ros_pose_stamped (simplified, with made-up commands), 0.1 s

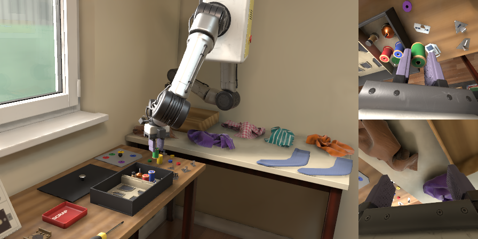R 291 -312 198, 0 1 -100, -62 -78 -1, 94. L 235 177 127, 0 0 -100, -69 -72 0, 26. Base. Camera -171 1535 638, 22 -94 -26, -97 -24 6
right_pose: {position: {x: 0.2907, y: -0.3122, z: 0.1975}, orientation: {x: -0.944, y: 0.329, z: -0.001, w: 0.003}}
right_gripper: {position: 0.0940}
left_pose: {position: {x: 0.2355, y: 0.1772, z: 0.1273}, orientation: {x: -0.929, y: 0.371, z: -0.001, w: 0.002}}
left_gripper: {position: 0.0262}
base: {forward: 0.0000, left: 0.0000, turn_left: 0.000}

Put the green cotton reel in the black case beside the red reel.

right_pose: {position: {x: 0.2908, y: -0.3124, z: 0.1972}, orientation: {x: -0.944, y: 0.329, z: -0.001, w: 0.003}}
left_pose: {position: {x: 0.2217, y: 0.2148, z: 0.1263}, orientation: {x: -0.956, y: 0.293, z: -0.001, w: 0.002}}
left_gripper: {position: 0.0000}
base: {forward: 0.0001, left: 0.0000, turn_left: 0.000}
